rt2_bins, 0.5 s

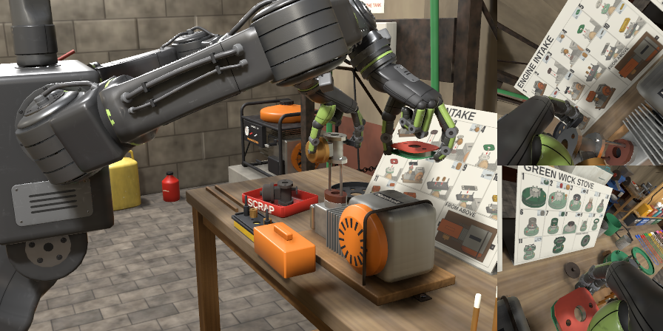R 563 -245 262, 0 0 -100, 60 -80 0, 66, tips 15 6 124, 24 87 125, 6 86 125, -10 43 56, -22 42 51. L 558 -1 224, 2 25 -97, -100 -1 -2, 83, tips 16 2 125, 24 -96 126, 6 -96 125, -11 -43 56, -22 -42 51. Base. Camera 6 -954 474, 35 90 -26, 93 -37 -4

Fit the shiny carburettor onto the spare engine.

0 128 128 128 128 128 128 120 129 128 128 128 128 128 128 128 128 128 128 128 128 128 128 128 128 118 128 128 128 74 128 128 128 128 128 128 128 128 128 128 128 128 128 128 128 128 128 128
